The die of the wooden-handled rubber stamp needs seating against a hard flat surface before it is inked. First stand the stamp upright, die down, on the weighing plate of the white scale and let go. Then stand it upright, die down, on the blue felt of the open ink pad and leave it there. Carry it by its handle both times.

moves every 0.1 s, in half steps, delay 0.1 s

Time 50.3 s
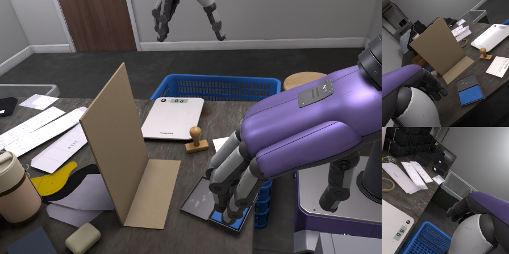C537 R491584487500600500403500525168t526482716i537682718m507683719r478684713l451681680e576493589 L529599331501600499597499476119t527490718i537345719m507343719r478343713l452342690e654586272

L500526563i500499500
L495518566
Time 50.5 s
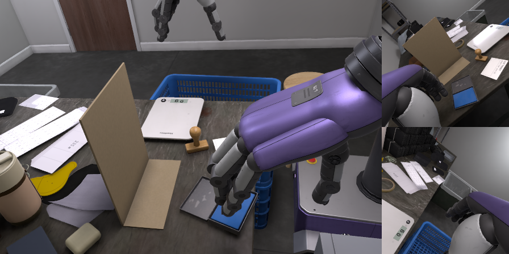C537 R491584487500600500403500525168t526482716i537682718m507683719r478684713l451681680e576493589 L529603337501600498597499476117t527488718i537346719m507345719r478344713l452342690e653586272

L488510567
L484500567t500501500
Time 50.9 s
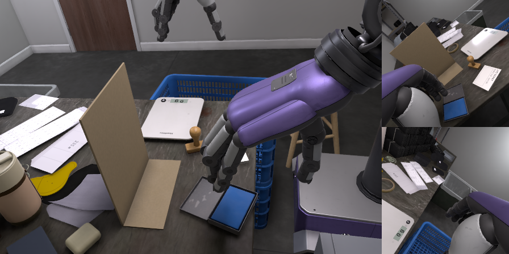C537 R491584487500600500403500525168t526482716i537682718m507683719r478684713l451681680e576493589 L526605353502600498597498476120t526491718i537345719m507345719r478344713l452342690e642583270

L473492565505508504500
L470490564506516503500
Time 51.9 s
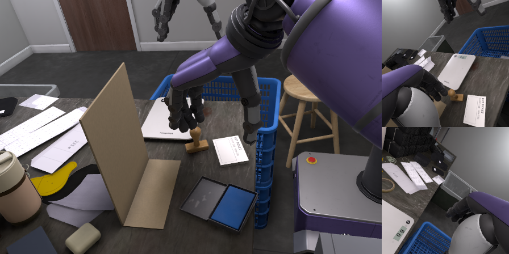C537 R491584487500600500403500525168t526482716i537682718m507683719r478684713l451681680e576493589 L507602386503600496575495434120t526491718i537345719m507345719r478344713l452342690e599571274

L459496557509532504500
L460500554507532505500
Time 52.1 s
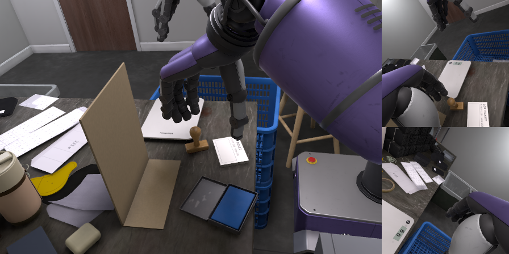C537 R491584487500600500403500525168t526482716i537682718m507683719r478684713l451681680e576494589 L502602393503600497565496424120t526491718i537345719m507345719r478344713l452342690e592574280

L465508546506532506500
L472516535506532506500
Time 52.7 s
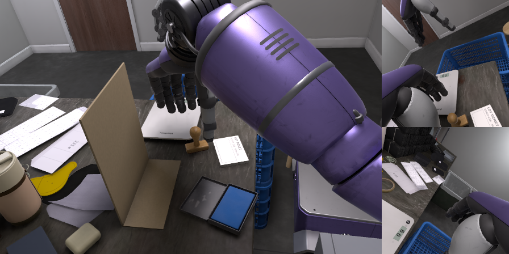C537 R491584487500600500403500525168t526482716i537682718m507683719r478684713l451681680e576493589 L494610404501600499532499405120t526491718i537345719m507345719r478344713l452342690e579579292

L500530500501506502500
L502520499
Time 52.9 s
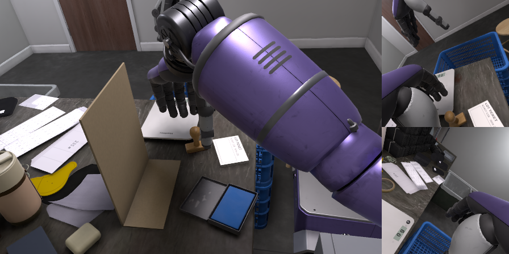C537 R491584487500600500403500525168t526482716i537682718m507683719r478684713l451681680e576493589 L494614404501600499527499404120t526491718i537345719m507345719r478344713l452342690e580580293

L502508499
L503502498
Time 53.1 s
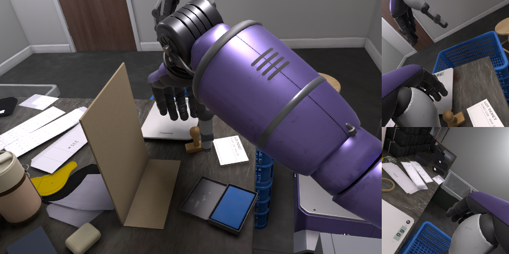C537 R491584487500600500403500525168t526482716i537682718m507683719r478684713l451681680e576493589 L493616404501600499527499404120t526491718i537345719m507345719r478344713l452342690e580581293

L502498499501500502500
hold
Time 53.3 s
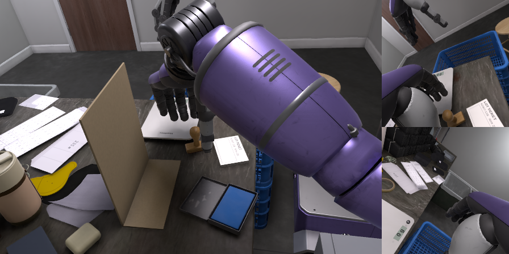C537 R491584487500600500403500525168t526482716i537682718m507683719r478684713l451681680e576493589 L494616404501600500527500404120t526491718i537345719m507345719r478344713l452342690e581581293

hold
hold
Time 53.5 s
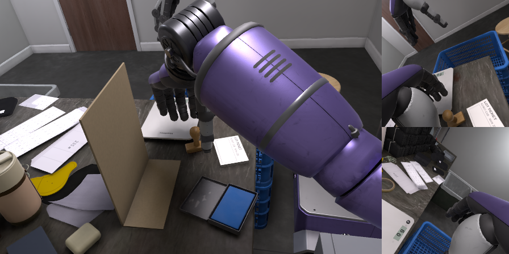C537 R491584487500600500403500525168t526482716i537682718m507683719r478684713l451681680e576493589 L493616404500600500527500404120t526491718i537345719m507345719r478344713l452342690e581581292

hold
L503496498
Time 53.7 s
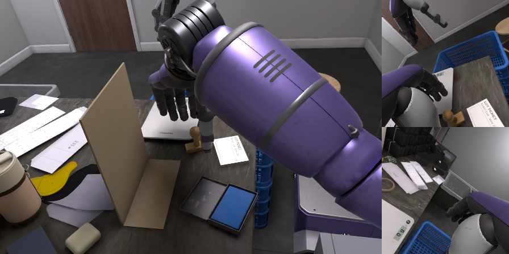C537 R491584487500600500403500525168t526482716i537682718m507683719r478684713l451681680e576493589 L493616404500600500527500404120t526491718i537345719m507345719r478344713l452342690e581581292

hold
hold
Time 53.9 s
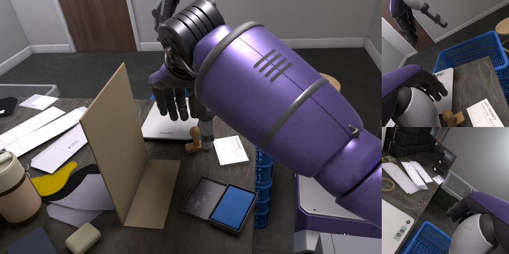C537 R491584487500600500403500525168t526482716i537682718m507683719r478684713l451681680e576493589 L494616404500600500527500404120t526491718i537345719m507345719r478344713l452342690e581581292

hold
L502506499t500492500i500508500m500508500r500508500l500508501
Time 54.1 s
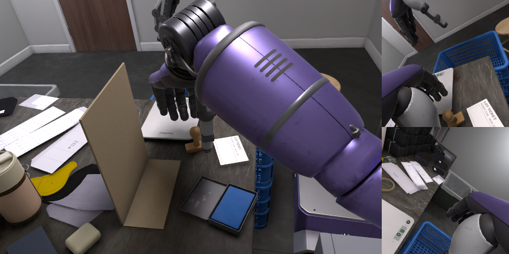C537 R491584487500600500403500525168t526482716i537682718m507683719r478684713l451681680e576493589 L494616404500600500527500404120t526491718i537345719m507345719r478344713l452342690e581581292

L500516500t500488500i500512500m500512500r500512500l500512501
L499520498t500488500i500512500m500512500r500512500l500510500
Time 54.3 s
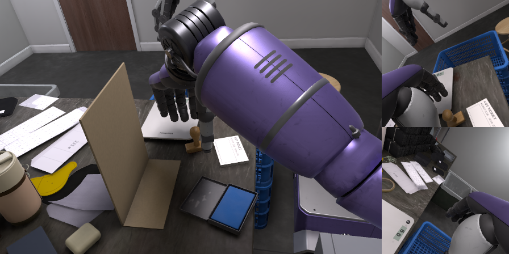C537 R491584487500600500403500525168t526482716i537682718m507683719r478684713l451681680e576493589 L494617404500600500527500404111t527487718i537350719m507350719r478349713l453349693e581581292

L499518498t500490500i500512500m500512500r500512500
L502510499t500490500i500512500m500512500r500512500l499507499
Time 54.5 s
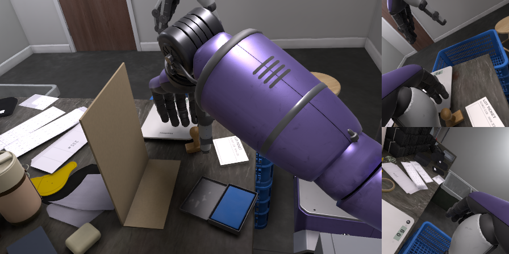C537 R491585487500600500403500525168t526482716i537682718m507683719r478684713l451681680e576493589 L493620403500600500527500404095t527479718i537358719m507358719r478357713l453355692e582582293

Lt500491500i500512500m500512500r500512500l499510500
Lt500491500i500512500m500512500r500512500l500510500
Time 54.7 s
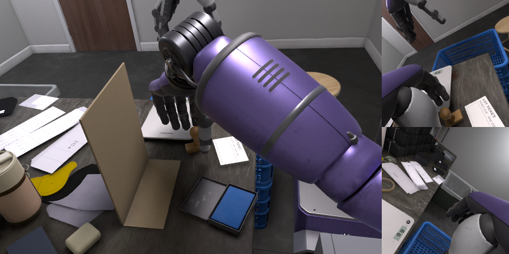C537 R491584487500600500403500525168t526482716i537682718m507683719r478684713l451681680e576493589 L493621404500600500527500404080t527473718i537366719m507367719r478365713l452360691e582583293

Lt500491500i500512500m500512500r500512500l500511500
Lt500490500i500512500m500512500r500512500l500511500
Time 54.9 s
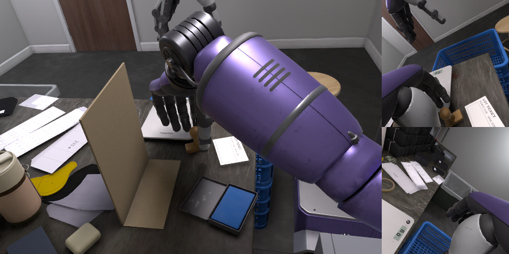C537 R491584487500600500403500525168t526482716i537682718m507683719r478684713l451681680e576493589 L493621404500600500527500404067t527467718i537374719m507374719r478373713l452366691e582582293

Lt500490500i500512500m500512500r500512500l500511500
Lt500490500i500512500m500512500r500512500l500512500
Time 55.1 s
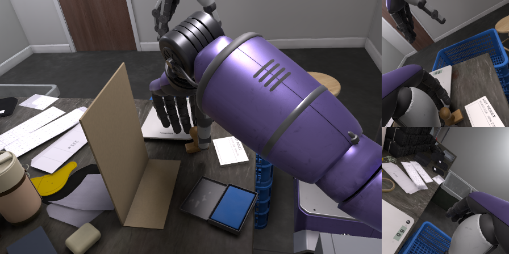C537 R491584487500600500403500525168t526482716i537682718m507683719r478684713l451681680e576493589 L493621403500600500527500404053t527461718i536382720m507382719r478381713l452374691e582582292

Lt499489500i500513500m500512500r500512500l500512500
Lt499489500i500513500m500512500r500512500l500513500
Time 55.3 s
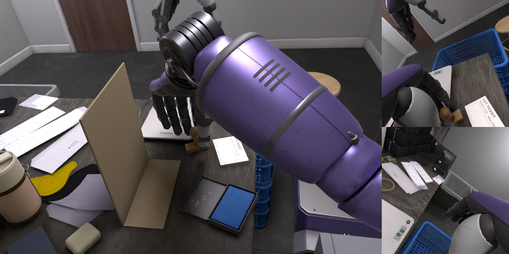C537 R491584487500600500403500525168t526482716i537682718m507683719r478684713l451681680e576493589 L493621403500600500527500404038t527455718i537390720m507390719r478389713l452382692e582583292

Lt500488500i500508500m500506500r500511500l500513500
Lt500488500i500506500m500506500r500505500l500506500
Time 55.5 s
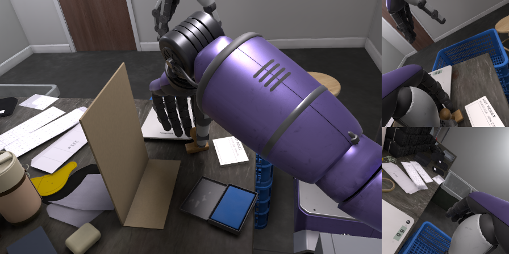C537 R491584487500600500403500525168t526482716i537682718m507683719r478684713l451681680e576493589 L493621403500600500527500404023t526447718i537398720m507398720r478397713l452390692e582583292

Lt500500499i500502499m500501499r500505500l500507499
L502496499t500499498i500503498m500504498r500504500l500506499
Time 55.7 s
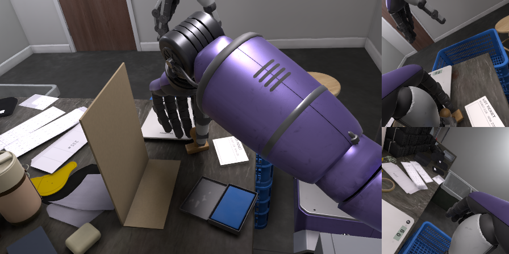C537 R491584487500600500403500525168t526482716i537682718m507683719r478684713l451681680e576493589 L493621404500600500527500404018t526443719i537400720m507398721r478401713l452395692e582583292

L502486499t500498498i500503499
L502470499500498500500i500501500m500502499
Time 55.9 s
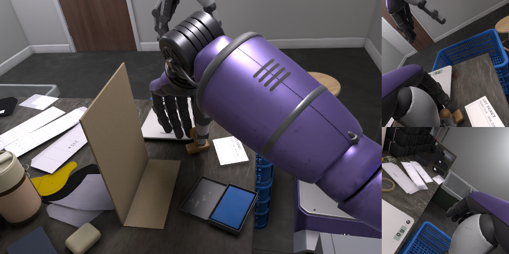C537 R491584487500600500403500525168t526482716i537682718m507683719r478684713l451681680e576493589 L493621403500600500527500404019t526445717i537401719m507399719r478403713l452399691e582582292

L503450501500494500500r500501500l500501500
L504436507500488500500i500501500r500501500
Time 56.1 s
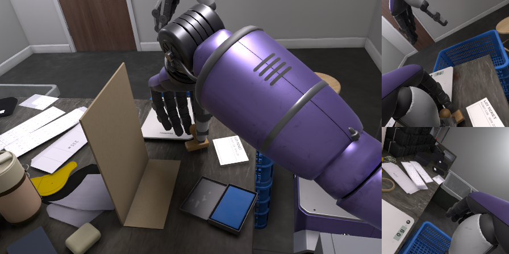C537 R491584487500600500403500525168t526482716i537682718m507683719r478684713l451681680e576493589 L493617403500600500528500404018t527445717i537401719m507399719r478405713l452401691e582582292

L507440517500478500500t500496500i500502500m500503500l500501500
L513458530500470500500m500503499r500501500
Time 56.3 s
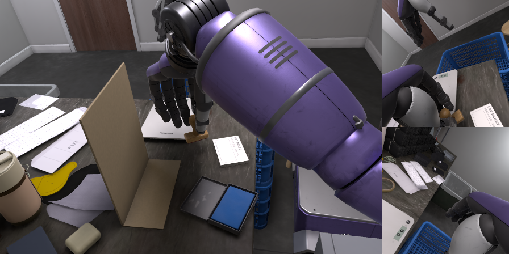C537 R491584487500600500403500525168t526482716i537682718m507683719r478684713l451681680e576493589 L493609405500600500534500406018t527444717i537401719m507399719r478405713l452401691e580580292

L507480552499466503500t500495499i500503499m500504499r500501500l500502500e474528547
L497494569501466502500i500503499r500502500
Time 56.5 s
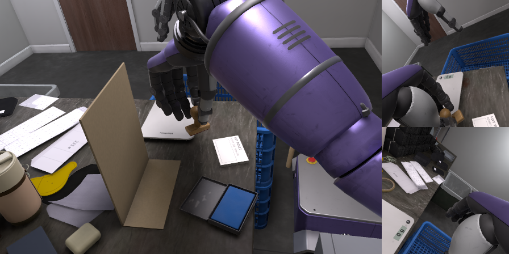C537 R491584487500600500403500525168t526482716i537682718m507683719r478684713l451681680e576493589 L494606408500600500546500411017t527444718i537402720m507400720r478406713l452402691e579579293

L476498581500466500500
L454498583500468500500t499495499m501504499
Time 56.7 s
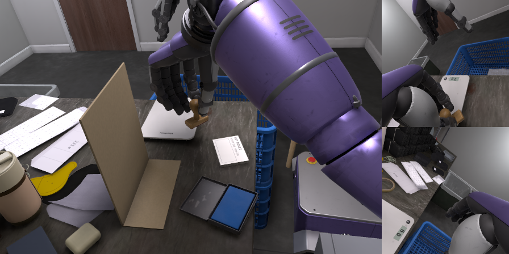C537 R491584487500600500403500525168t526482716i537682718m507683719r478684713l451681680e576493589 L493606417501600500559499419017t527444717i537402719m506400720r478407713l452403691e576583298

L436496577501468502500
L431498568500466504500
